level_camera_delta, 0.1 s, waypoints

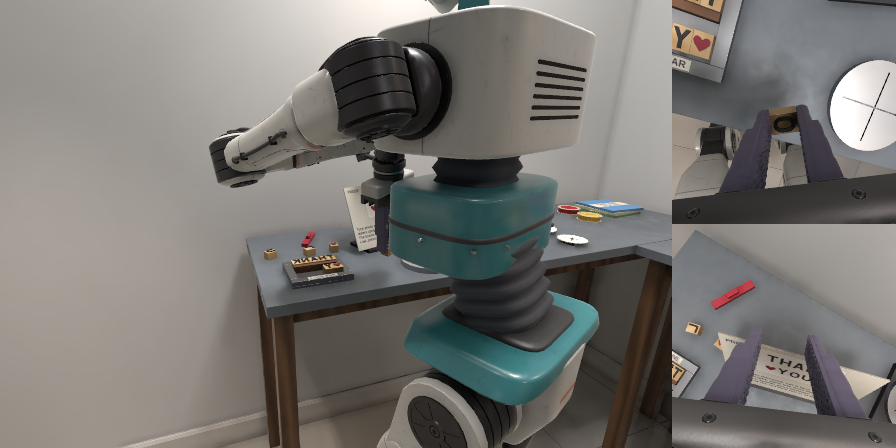R 101 105 1050, -35 88 33, 74 4 67, 46. L 116 290 797, 3 98 18, 70 -15 70, 27. Base. Camera 1174, 0 29 96, 100 1 0

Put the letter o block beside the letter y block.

R500500500500500500500 L380490500507412488493 B500500500
